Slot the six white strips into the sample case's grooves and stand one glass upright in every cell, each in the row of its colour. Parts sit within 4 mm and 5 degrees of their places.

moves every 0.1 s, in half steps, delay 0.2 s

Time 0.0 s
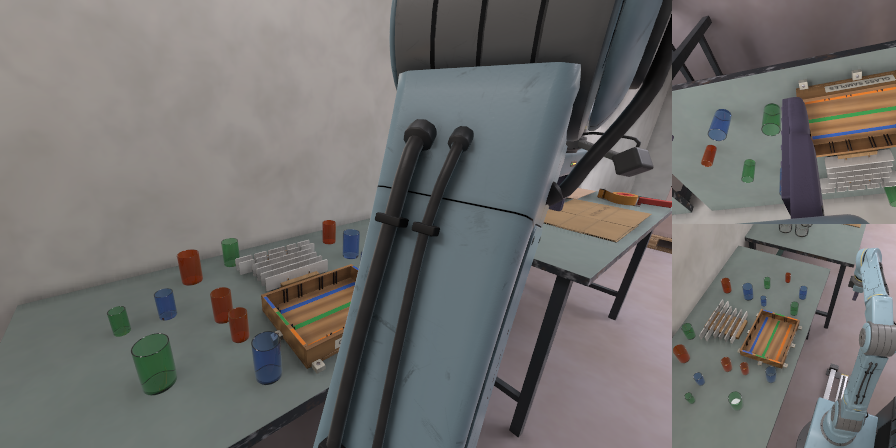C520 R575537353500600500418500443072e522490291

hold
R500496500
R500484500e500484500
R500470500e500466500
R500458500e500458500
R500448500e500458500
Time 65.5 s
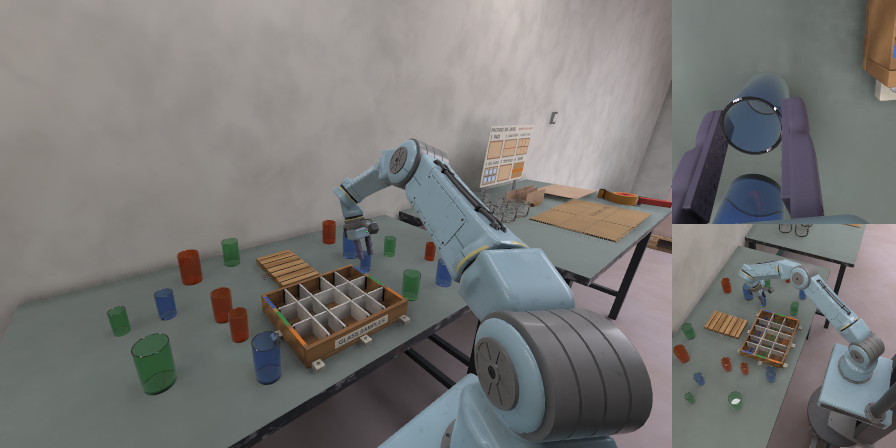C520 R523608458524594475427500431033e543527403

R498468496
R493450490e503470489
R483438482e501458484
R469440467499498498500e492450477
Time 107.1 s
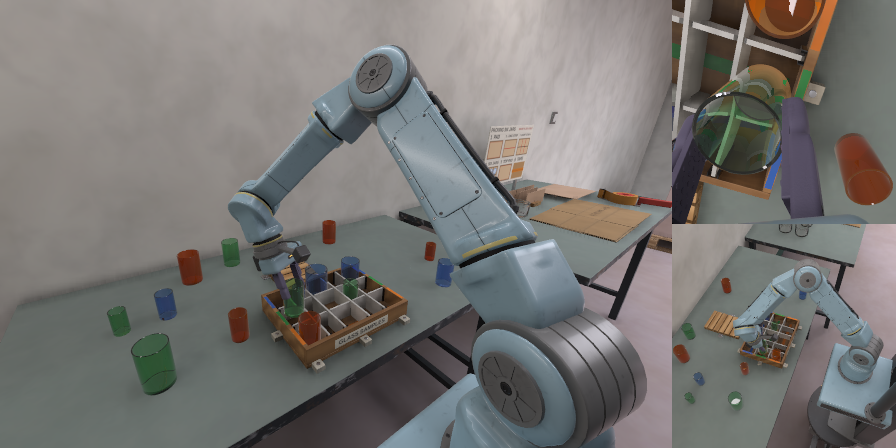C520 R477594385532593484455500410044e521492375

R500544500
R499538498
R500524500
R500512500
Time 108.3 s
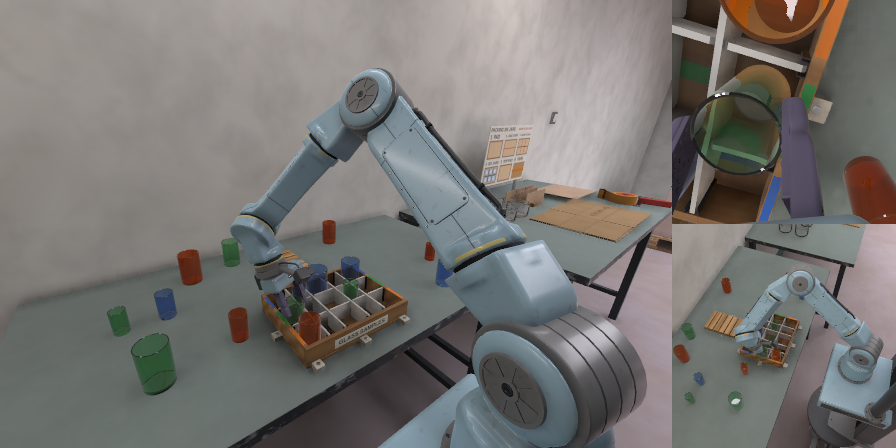C520 R477605385532593484455500411052e517499380

R493458495
R481454494
R454462490
R422476485
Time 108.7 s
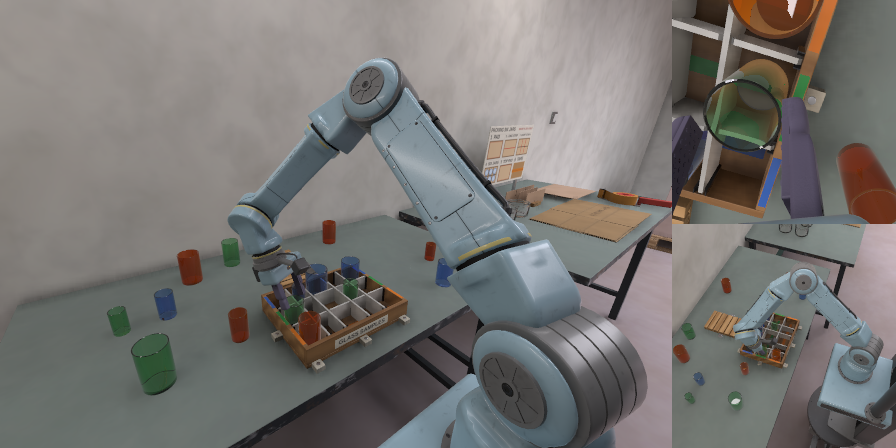C520 R476599384532594484455500411052e519496377

R404494481e441534495
R398506479500502500500e433546497
R413516481
R443528487
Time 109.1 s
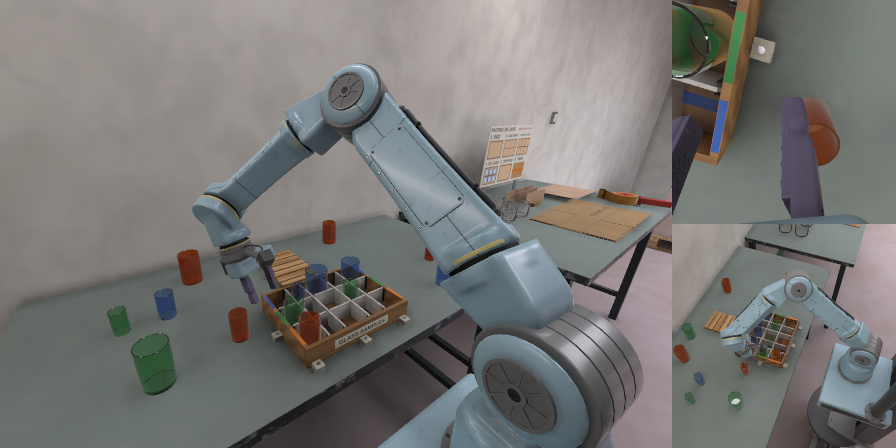C520 R461594381532593485455501410052e510499375

R470526495
hold
R499502498
hold
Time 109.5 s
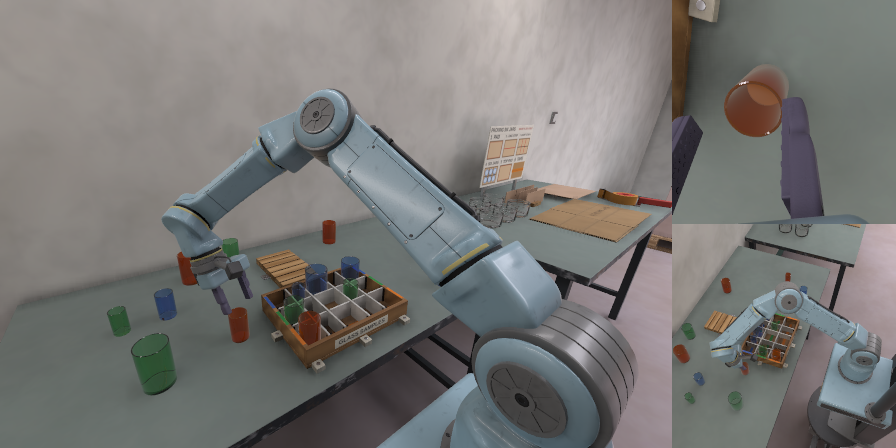C520 R447599379532593484455501411052e499507374

hold
R499512503
R499526503
R499532503
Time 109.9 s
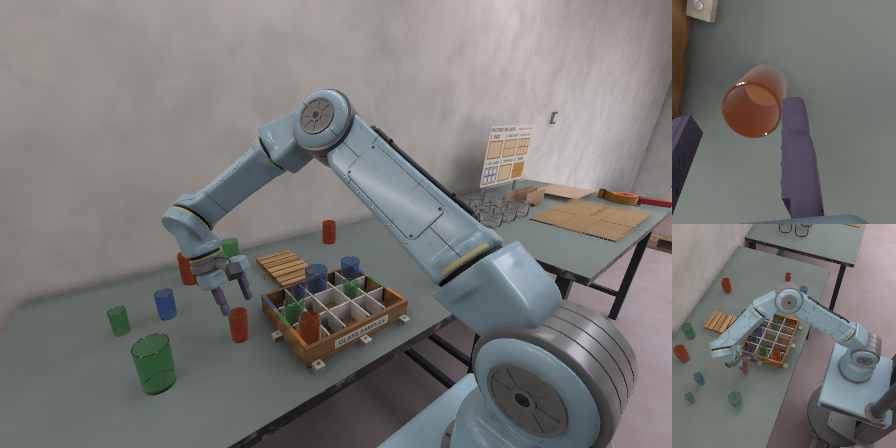C520 R447599378532594485455501411052e499507374

R501530502
R502526504
R502524504
R501514502
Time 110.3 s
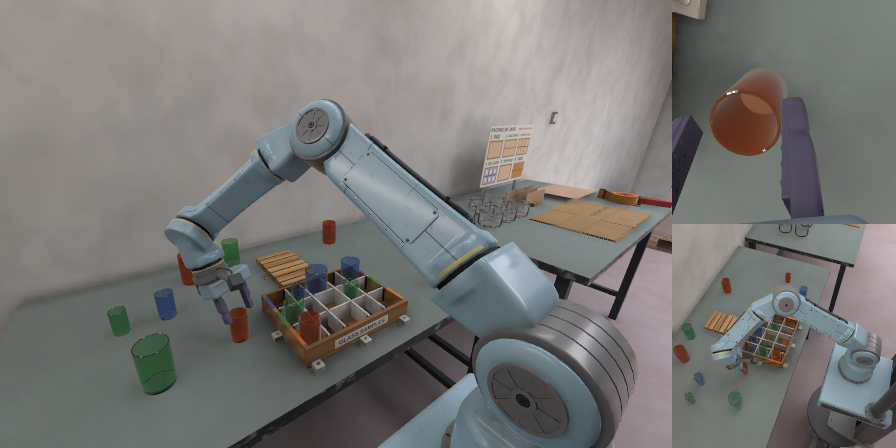C520 R447606379532594485455501411052e498511375

hold
hold
R500500500500500500460
R500500500498500501460
R500500500498500501460
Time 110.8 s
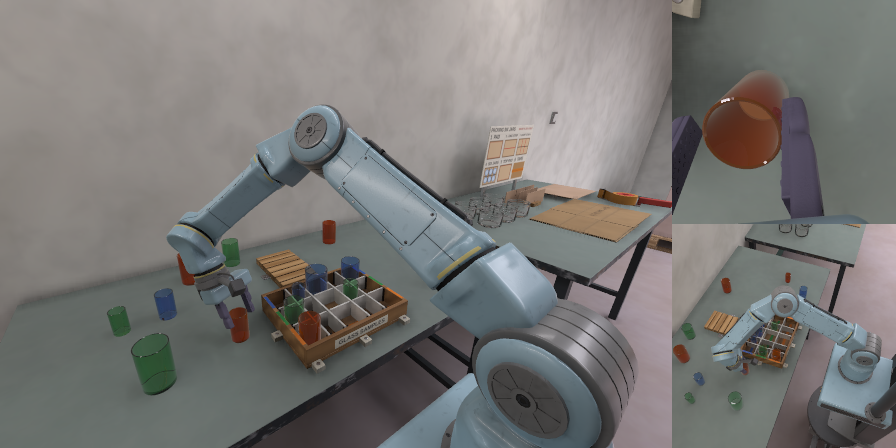C520 R448609379532594485455501411052e497513376

R500500500500500500460
hold
hold
R500490500
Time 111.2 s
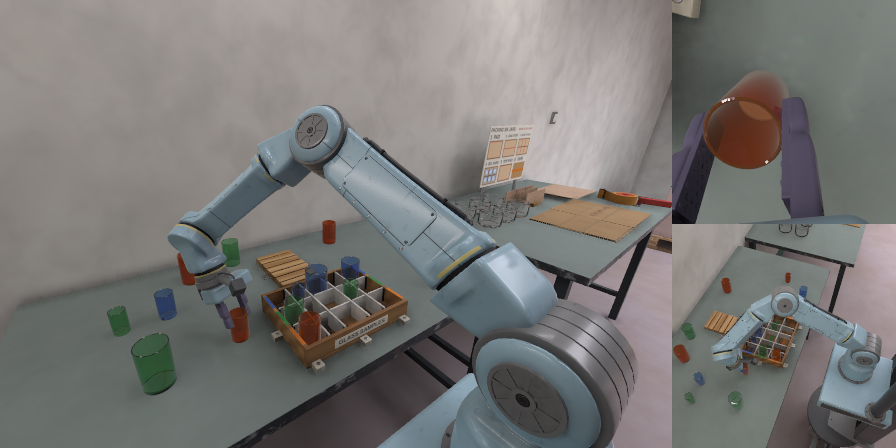C520 R448609379532594484455500411039e497513376

R500474500
R502450499
R503424501
R513410502e533450485
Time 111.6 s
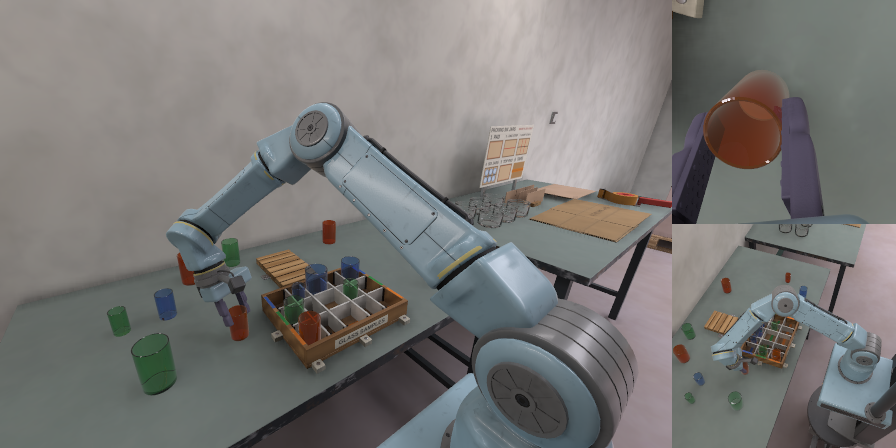C520 R447607379532594484455500411039e498511375

R530412505
R553434510500498500500
R574460515
R592482519
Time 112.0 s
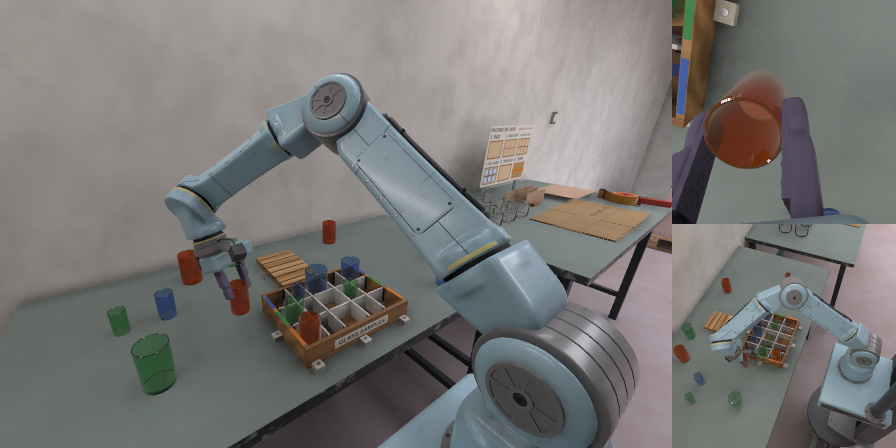C520 R451588380531594484455500411039e505500372

R600494522500498500500
R602500521
R603500520e569468498
R606500521501498497500e569470498
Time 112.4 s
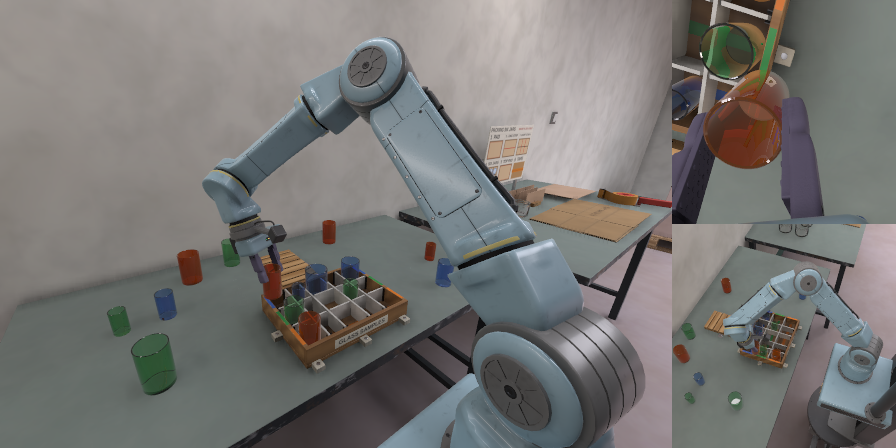C520 R467583383531594484455500410039e519490371

R603500523
R600504522500498500500
R604508522500498500500
R601516519
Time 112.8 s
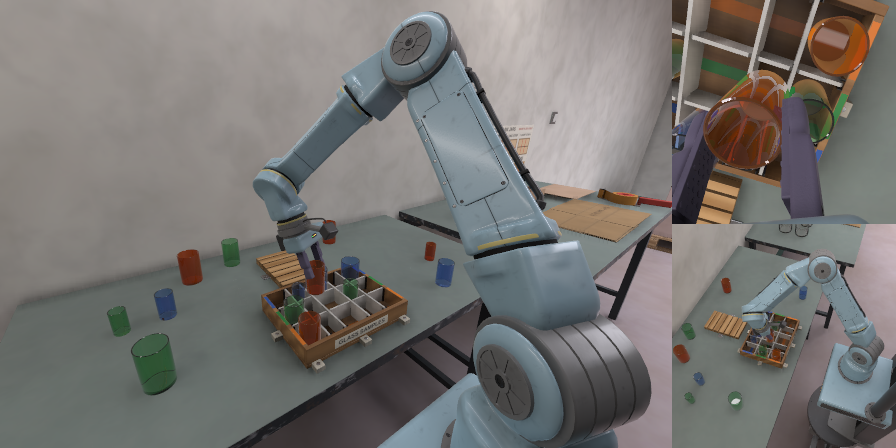C520 R492583388532594485457500410039e534483370

R592526519
R572532516
R543536509
R521530505
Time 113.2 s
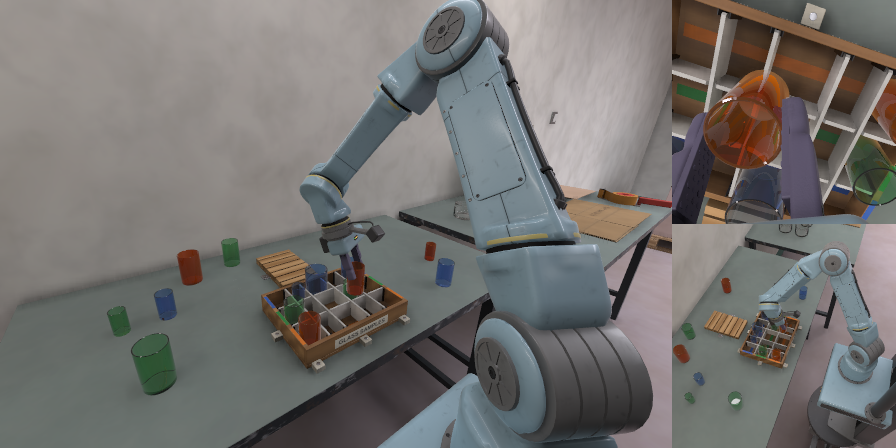C520 R512586392532594485457500409039e545479369

R506514503500498500500
hold
hold
hold
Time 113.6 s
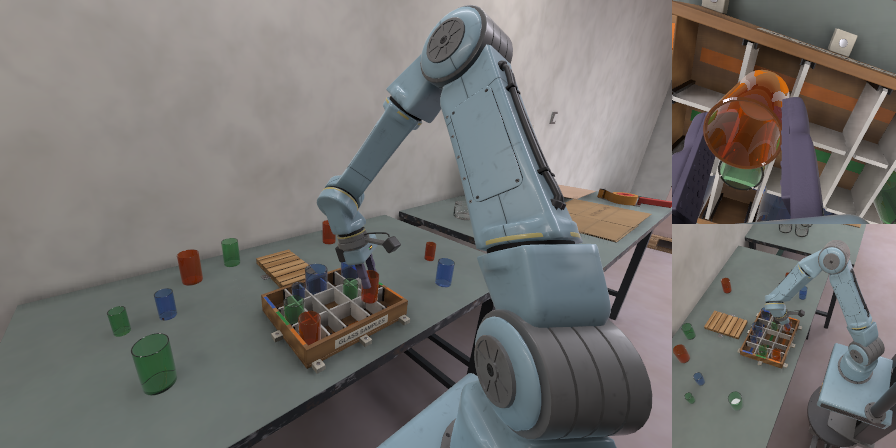C520 R520592394532594485458500409039e547481371

R499512498
R497524499
R498530501
R498532501e499520523
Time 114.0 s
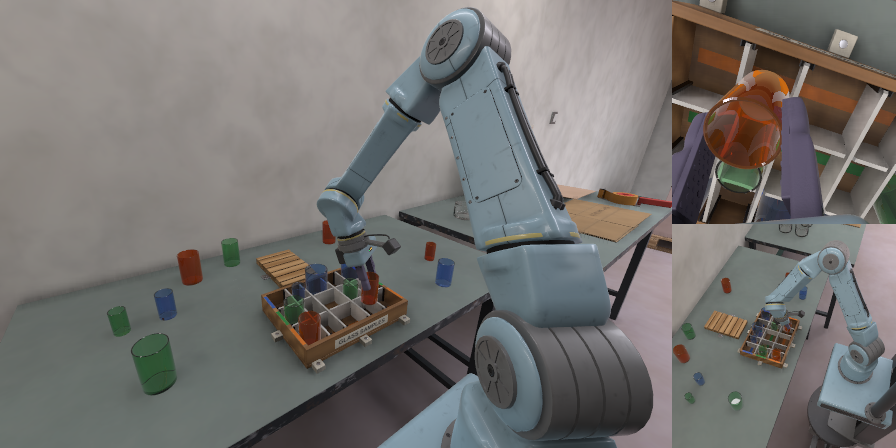C520 R520594394532594485458500409039e547482372

R500538500
R500544500
R498534501
R500524500
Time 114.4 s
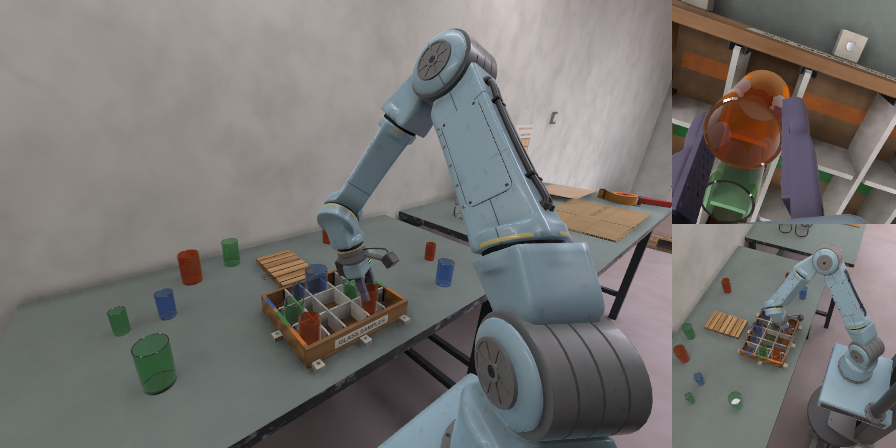C520 R520602394532594485458499409039e545486377

R500512500
hold
hold
R500502500500500500510
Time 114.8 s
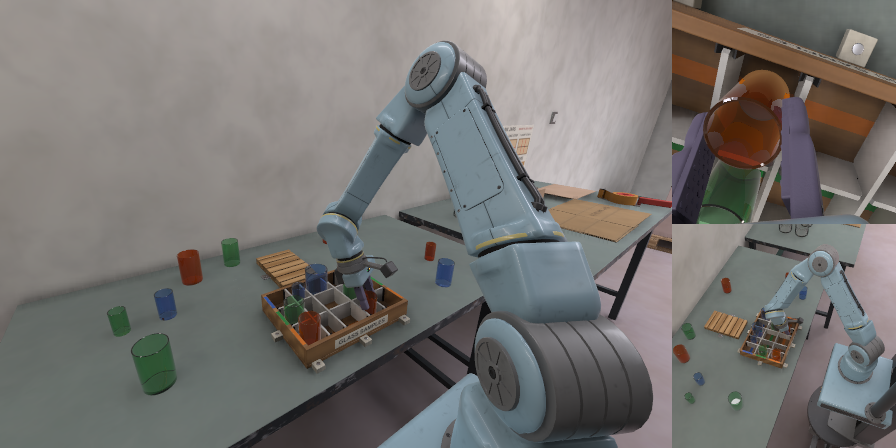C520 R520606394532594485458500409039e544490380

R500502500501500502507
hold
hold
R500490500
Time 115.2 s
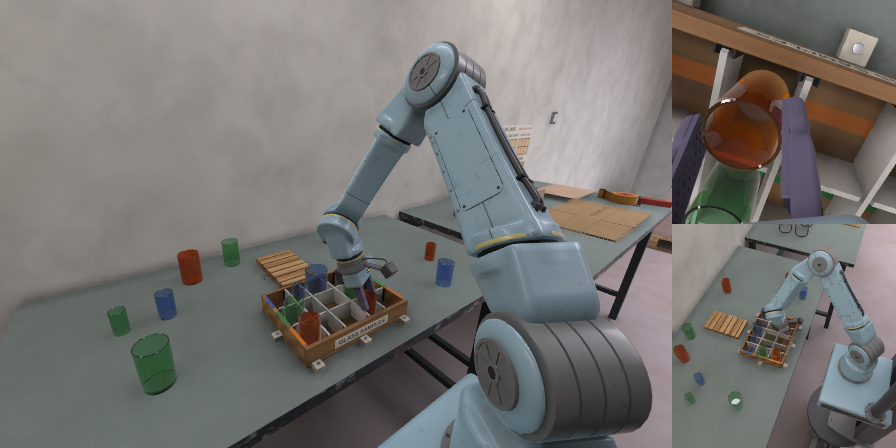C520 R520607394532594485458500409046e544490380

R499474498
R502462499
R509456504499502498500
R528460519499506498500
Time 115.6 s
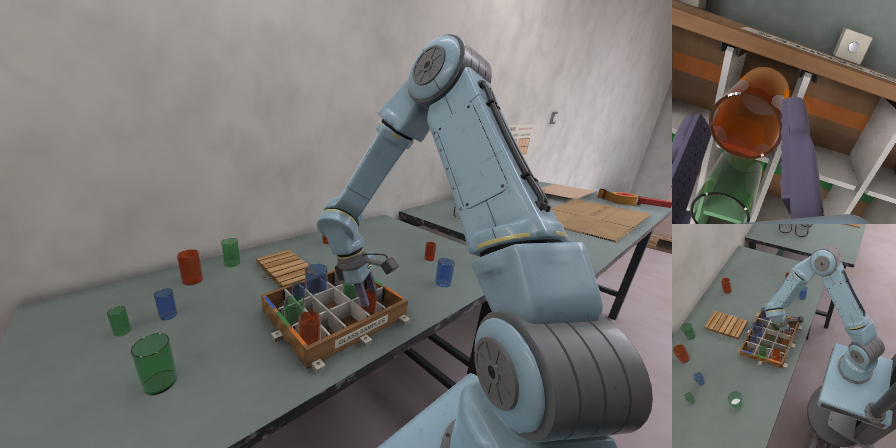C520 R520603393531594485458500409046e544488378

R553470540500510500500
R572482555500512500512
R577488561500512500500e554504508
R579494560500514500500
